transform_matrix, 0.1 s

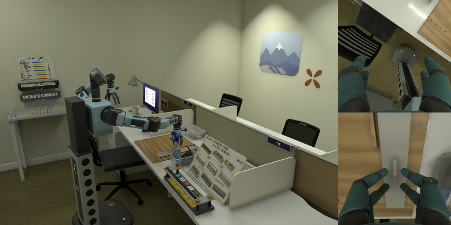R 601 -248 828, 0 0 -100, -19 -98 0, 24, tips 19 -20 131, 19 20 131, -19 20 131, -19 -20 131. L 310 323 1126, 0 1 -100, 34 -94 0, 112, tips 19 66 131, 19 -66 131, -19 -66 131, -19 66 131. Base. Camera -575 -1767 1672, 56 78 -28, 81 -59 -2
right matrix: 0.981 -0.193 0.001 0.601 -0.193 -0.981 0.000 -0.248 0.001 -0.001 -1.000 0.828; gripper: 0.024; thumb: 0.019 -0.020 0.131; index: 0.019 0.020 0.131; middle: -0.019 0.020 0.131; ring: -0.019 -0.020 0.131
left matrix: 0.940 0.342 0.001 0.310 0.342 -0.940 0.005 0.323 0.003 -0.005 -1.000 1.126; gripper: 0.112; thumb: 0.019 0.066 0.131; index: 0.019 -0.066 0.131; middle: -0.019 -0.066 0.131; ring: -0.019 0.066 0.131
base: 0.000 0.000 0.000

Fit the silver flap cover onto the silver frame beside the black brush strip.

right matrix: 0.981 -0.193 0.000 0.600 -0.193 -0.981 0.001 -0.250 0.000 -0.001 -1.000 0.802; ring: -0.019 -0.019 0.131
left matrix: 0.940 0.342 0.001 0.310 0.342 -0.940 0.006 0.323 0.003 -0.005 -1.000 1.126
